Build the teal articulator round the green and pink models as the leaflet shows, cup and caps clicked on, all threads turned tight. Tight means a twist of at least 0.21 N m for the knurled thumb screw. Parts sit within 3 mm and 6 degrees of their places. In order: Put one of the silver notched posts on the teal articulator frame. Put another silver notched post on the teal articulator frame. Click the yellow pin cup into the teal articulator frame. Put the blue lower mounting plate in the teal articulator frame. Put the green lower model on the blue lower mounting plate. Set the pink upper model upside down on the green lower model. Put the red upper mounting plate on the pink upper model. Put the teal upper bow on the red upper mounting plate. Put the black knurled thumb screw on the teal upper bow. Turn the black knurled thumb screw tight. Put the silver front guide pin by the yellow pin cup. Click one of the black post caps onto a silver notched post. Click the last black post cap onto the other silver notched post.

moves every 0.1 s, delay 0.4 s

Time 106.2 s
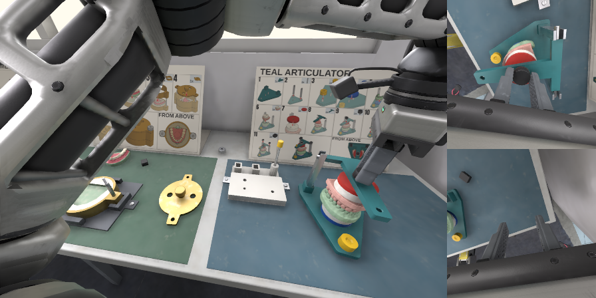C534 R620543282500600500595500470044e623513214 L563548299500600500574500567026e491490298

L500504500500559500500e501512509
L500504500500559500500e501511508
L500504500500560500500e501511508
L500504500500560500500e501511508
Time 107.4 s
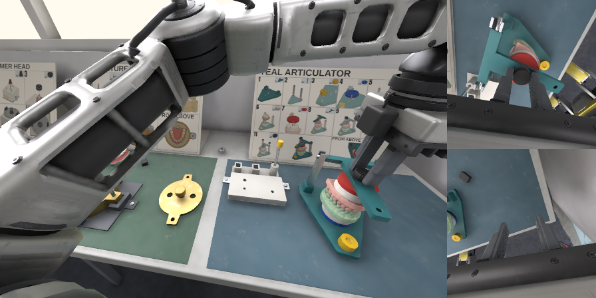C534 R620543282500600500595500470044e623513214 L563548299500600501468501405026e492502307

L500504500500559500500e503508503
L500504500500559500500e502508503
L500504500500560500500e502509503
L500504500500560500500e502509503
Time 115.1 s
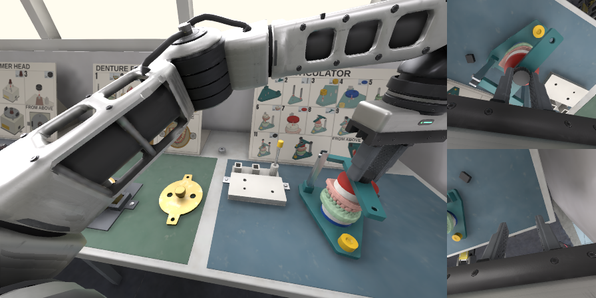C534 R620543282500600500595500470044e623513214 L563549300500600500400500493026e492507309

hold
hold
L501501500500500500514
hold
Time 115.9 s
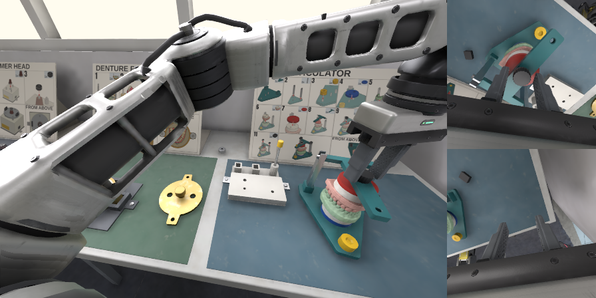C534 R620543282500600500595500470044e623513214 L563549299500600500401500485040e493507308

R493506509500481500500 L494477508500498500497
R488510514500470500500 L482480523500495500500
R485513519500461500500 L470490539500493500500e471496517
R483514522500457500500 L464496547500491500500e465498519
R483514522500456500500 L464497547500491500496e466500517
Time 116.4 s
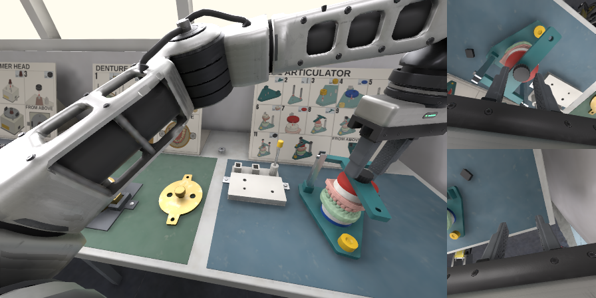C534 R618544284500600500599500484044e623513216 L562544301500600500401500484037e492505308

R483515522500455500500 L466498544500492500500e470503515
R483515522500455500500 L469500541500492501500e474503511
R483515521500455500500 L477506530500494501500
R483514522501455500500 L487511517500497500500
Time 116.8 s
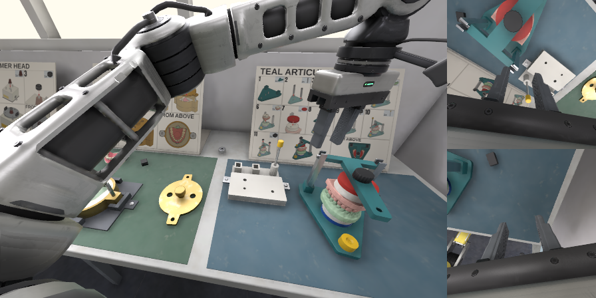C534 R612550293500600500590500544044e622514224 L548540319501600500404501472033e478504316

R483515522501455500500e493503519 L495509507
R483515521500455500500e492503519
R484514520500457500500e491504521 L500500500
R486514519500461500500
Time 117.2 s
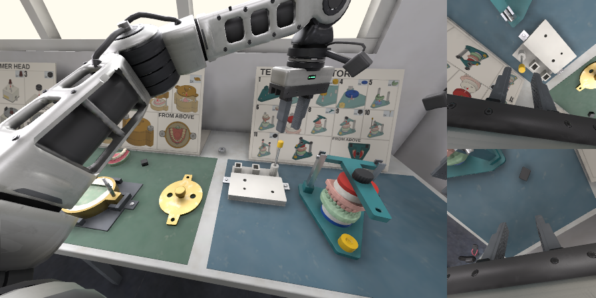C534 R604557302500600500542500591044e619516234 L538543333500600500407500464033e469506320

R490516513500472500500
R494516508501483500500
R497511504501492500500
hold
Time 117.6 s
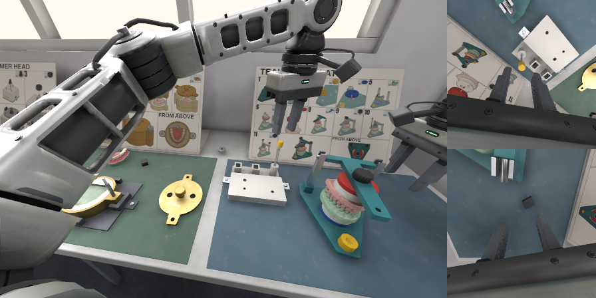C534 R597563311500600499479501598044e616518243 L537543333500600500407500464033e468507320

hold
hold
R501508500500501500500 L500512499500499500500
R501517500 L500523499
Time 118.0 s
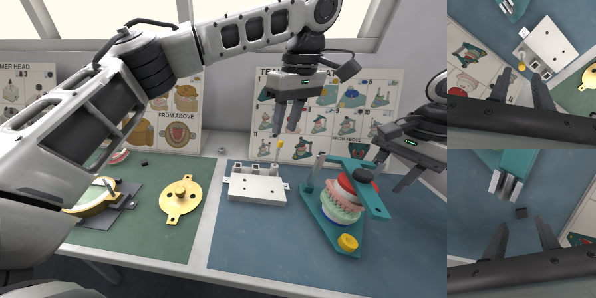C534 R595568314500600500464500593044e615520245 L537543333500600500407500464033e468507320

R501522500500501500500 L500526500
R501522499500501500500 L500521500500500501467
R500519499 L500512500
R500515500 L500504500500500500500
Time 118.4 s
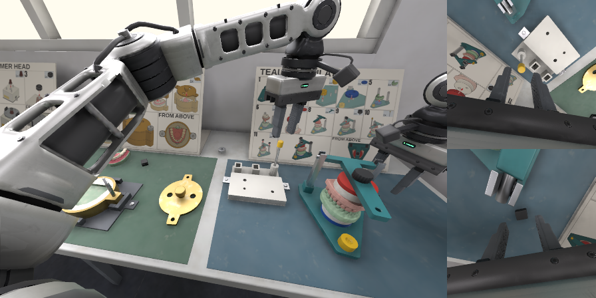C534 R595571314500600500464500593044e615522245 L537548333500600500407500463033e468509321

R500508500
hold
hold
R500500501500500500460
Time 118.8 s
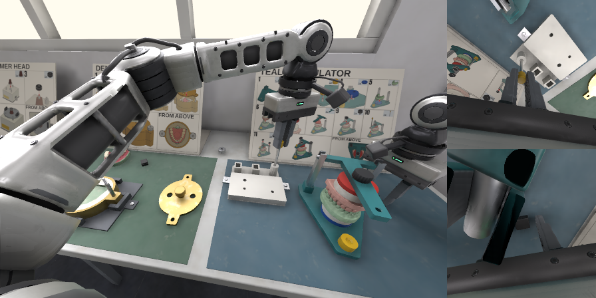C534 R596579314500600500465500594044e616526244 L537554333500600500407500463013e467512322

R500500501500500500460
R500500500500500500467
hold
hold
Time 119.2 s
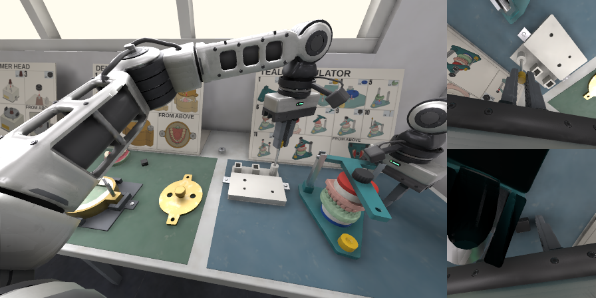C534 R596580314500600500465500594033e616526244 L537554333500600500407500463012e467512322

hold
L500487500
L500473499e503484494
L501462496e506479491
L504459491500502500500e510479489
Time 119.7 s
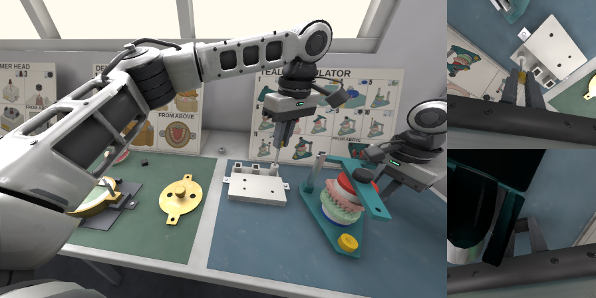C534 R596580313500600500465500594022e616526244 L537554333500600500407500463012e467512322

L512464474500506500500e513478486
L518471458500509500500e516475482
L521476449500510500500e519477480
L522478448500511500500
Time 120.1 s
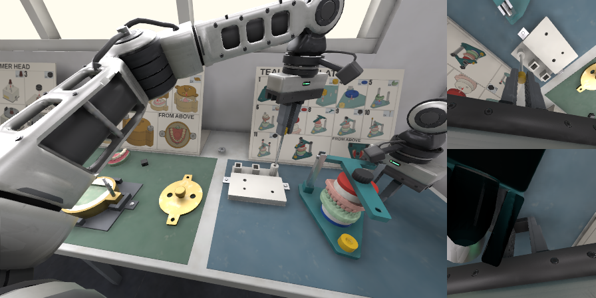C534 R596580313500600500465500594022e616526244 L538540331500600500407500464012e470504319

L523479447500511500500
L523479447500511500500e523480472
L521479450500511500500e522479469
L519482455500510499500e521486472
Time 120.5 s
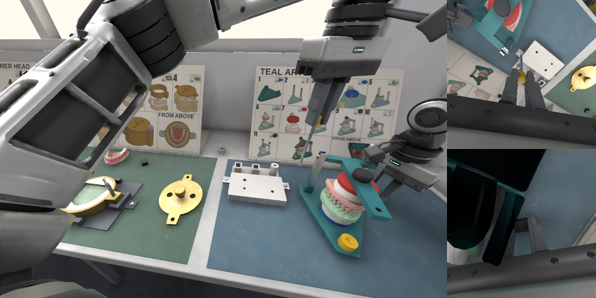C534 R596580313500600500465500594022e616526244 L546528311500600501402500478012e478495310

L515494467499507499500
L509504479499504500500
L504505491500502500500
hold
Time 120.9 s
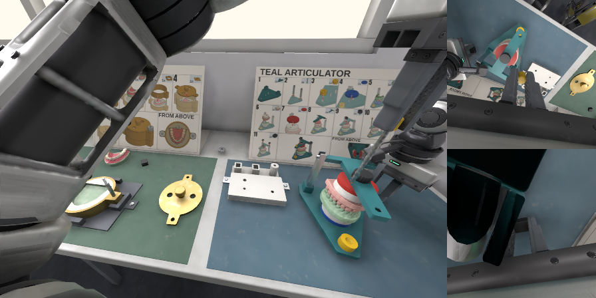C534 R596580314500600500465500594022e616526244 L556519289500600501400500494012e488488298

L500500500
hold
hold
L499502500
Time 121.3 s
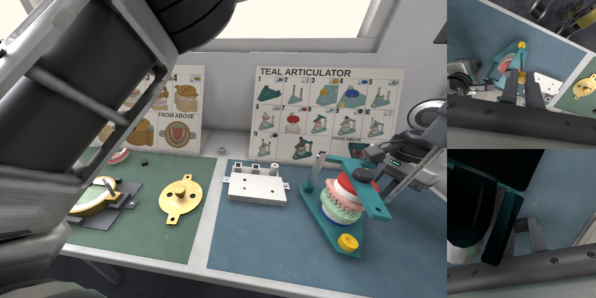C534 R596580313500600500465500594022e616526244 L558520283500600501400500498012e491488296

L499505500
L499506500499500500500
L499506500
L499506500
L500505500
L500505500
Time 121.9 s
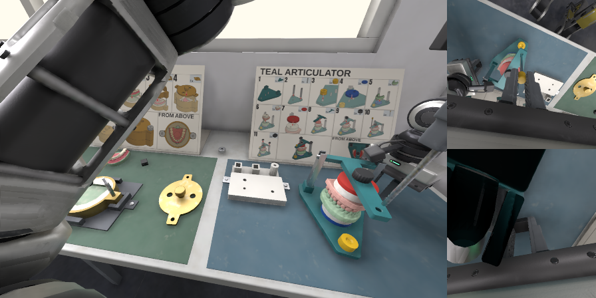C534 R596580313500600500465500594022e616526244 L558522283500600500400500498012e490488297

L500506500
L500506500
L500505500
L500504500
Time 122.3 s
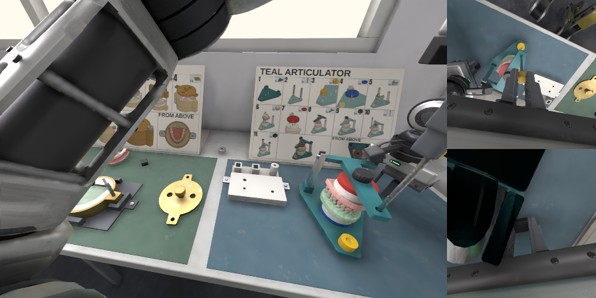C534 R596580313500600500465500594022e616526244 L557524283500600500400500498012e490489298

hold
hold
hold
L500511500
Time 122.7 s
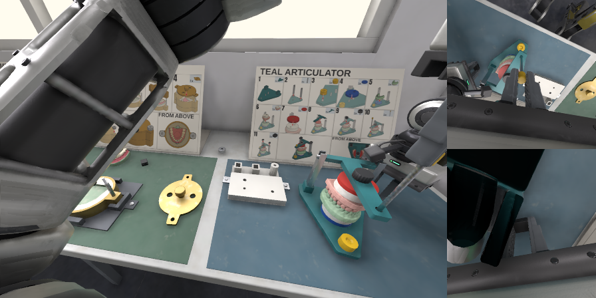C534 R596580313500600500465500594022e616526244 L557527283500600500400500498012e490490299

L501522500e498505506
L501530501
L500532501
L500532501
L500528500
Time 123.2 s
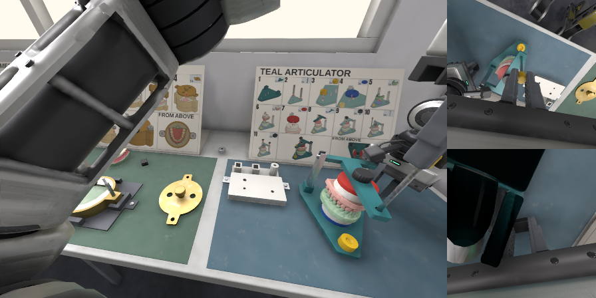C534 R596580313500600500465500594022e616526244 L558530283500600500400500498012e489492301

L500520500
L500512500e499502502
L500506500
hold
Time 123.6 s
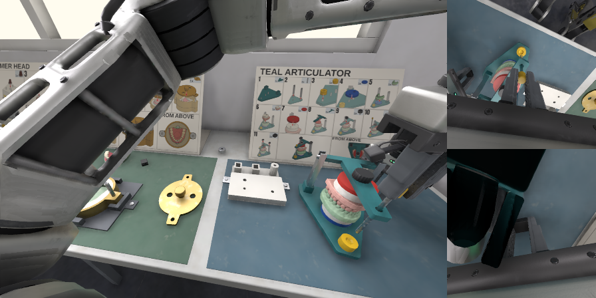C534 R596580313500600500465500594022e616526244 L558544284500600500400500498012e489497305

hold
L500500500500500500514
hold
hold
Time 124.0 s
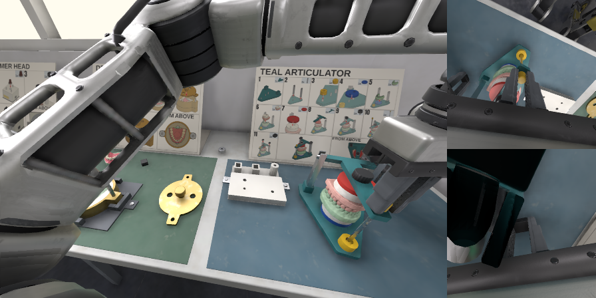C534 R596580313500600500465500594022e616526244 L558548284500600500400500498012e489498306

hold
R500493500e499494501 L499493500
R500481500e498488501 L499479500
R500470500 L487476506500498500500
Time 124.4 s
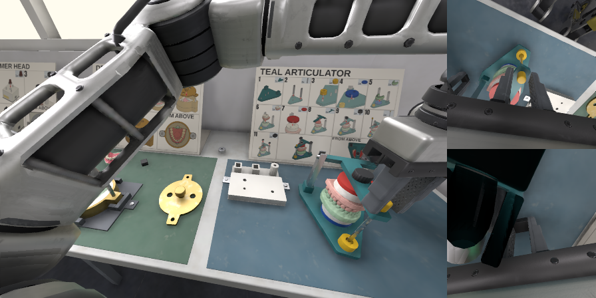C534 R596580313500600500465500594022e616526244 L558548284500600500400500498026e489498306

R500463500 L467486517500496500500
R499459501 L452499526500494500503e452497524
R499458500 L446507528500494500500e445500524
R500458499 L445510528500494500500e443505521
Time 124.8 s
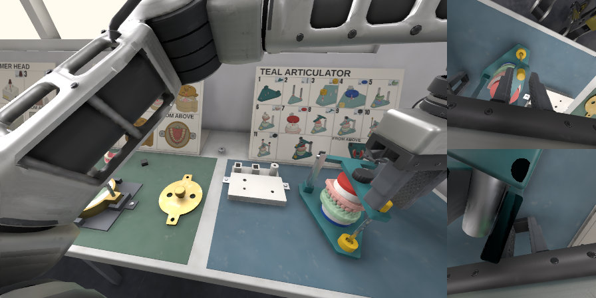C534 R596574313500600500465500594022e616522244 L557543284500600500400500498026e487495305

R499458500500501500500 L445512529500493501500e443509517
R492460498500509500500 L444512529500493501500e442513513
R481464495500522500500 L444512529500494501500e441515508
R472473492500532500500e490478500 L444512529500494501504e441516502
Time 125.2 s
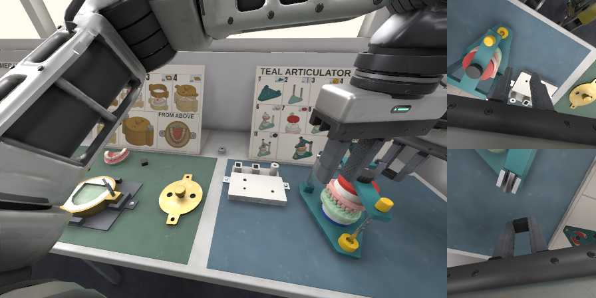C534 R596557313500600500465500594022e613515245 L536543295501600500401501490029e464496316

R468484491499537500500e492481499 L445512529500494501500e442518497
R473496492500532500500e495490500 L445512529500493500500e444520492
R482507495500522500500e499498499 L445512529500493500500e446522488
R491510497500512501500 L445512529500494501500e450523484
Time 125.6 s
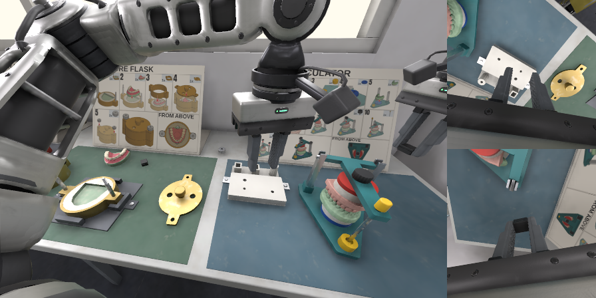C534 R590540312500600500487500599022e609506246 L512548307501600500402501480030e438502319

R496505499500505501500 L445511529500494501500e453522480
L445511528500494501504
L444511528500493501500
L444512529500493501500
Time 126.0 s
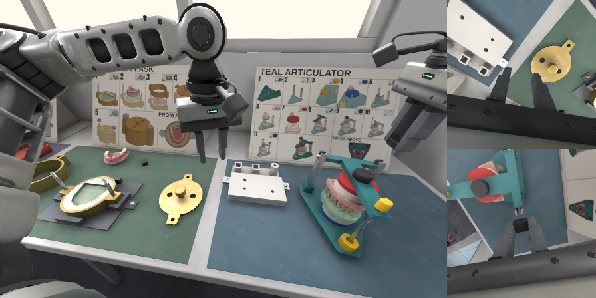C534 R580539309501600500527500596022e609503245 L488553320501600500405501470033e414511314

L445512530501494501500
L446511529501494501500
L448510527500494501500
L458512523500495500503
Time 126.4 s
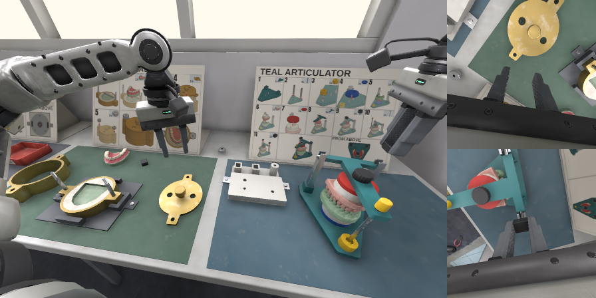C534 R579540309500600500530500596022e609504245 L464558332501600500408500461037e398521304

L473515515501497500500
L486513508501498501500
L495507503
hold
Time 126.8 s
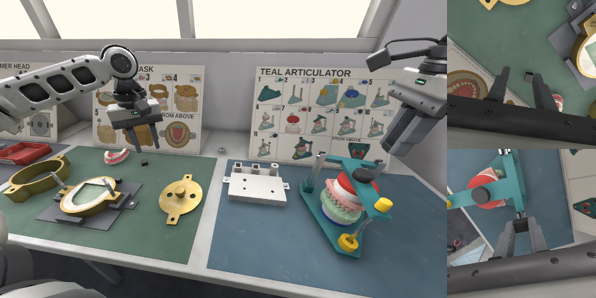C534 R579540309500600500530500596022e609504245 L441563344500600500412500453040e390528296

hold
L501499501
hold
hold
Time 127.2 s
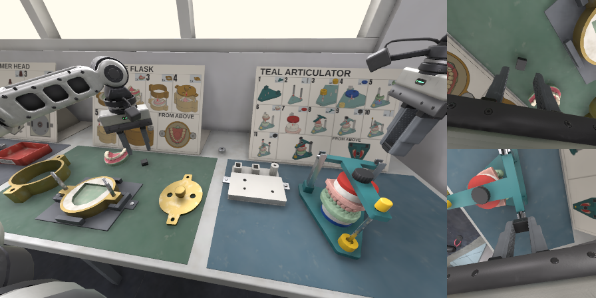C534 R579540309500600500530500596022e609504245 L436568347500600500413500451040e389529295

hold
R500501500
R500503500
R500505500
R500506500
R500506500
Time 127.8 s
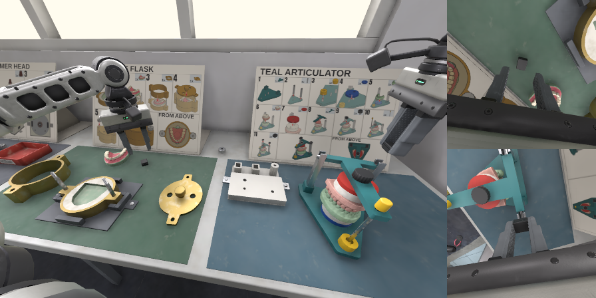C534 R579540309500600500529500596022e609504245 L436567347500600500413500451040e389529295

R500505500
R500505500
R500505500
R500505500
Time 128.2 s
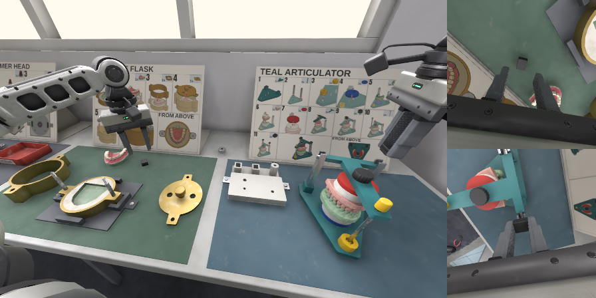C534 R579542309500600500529500596022e609505245 L436567347500600500413500451040e389529295

R500505500
R500506500
R500506500
R500505500
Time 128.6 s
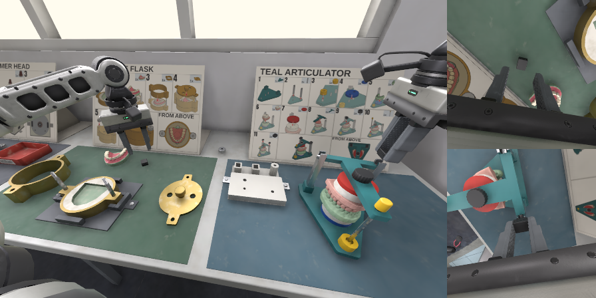C534 R579545309500600500529500596022e610506245 L436567347500600500413500451040e389529295

R500505500
R500504500
hold
hold
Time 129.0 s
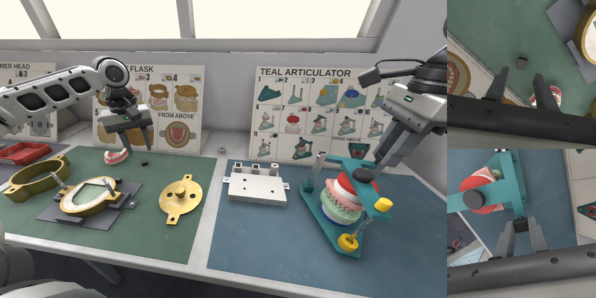C534 R579547309500600500530500596022e610507245 L436567347500600500413500451040e389529295

R500503500
R500506500
R500509500
R501511500499500500500
hold
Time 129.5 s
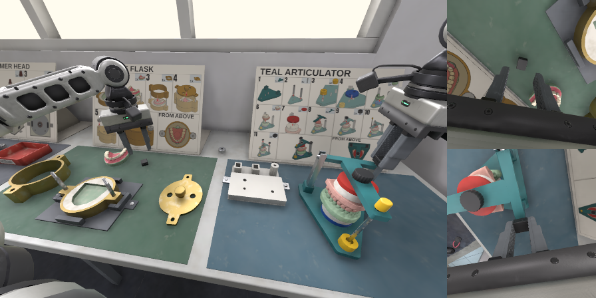C534 R579548309500600500530500596022e611507245 L436567347500600500413500451040e389529295

R500509500
R500505500
R501501500
L500500500
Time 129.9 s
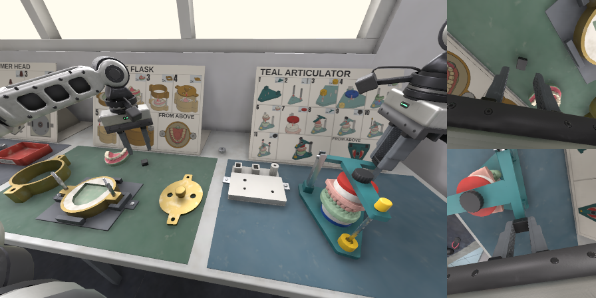C534 R580549309500600501530499596022e611508245 L436568347500600500413500451040e389529295

R500500500
hold
hold
R500500500500500500514
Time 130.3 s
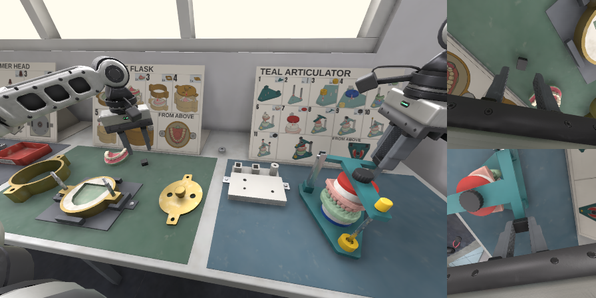C534 R579549309500600500530500596022e611508245 L436568347500600500413500451040e389529295

hold
hold
hold
R500495500 L500504500
R500486500 L500512500500501500500
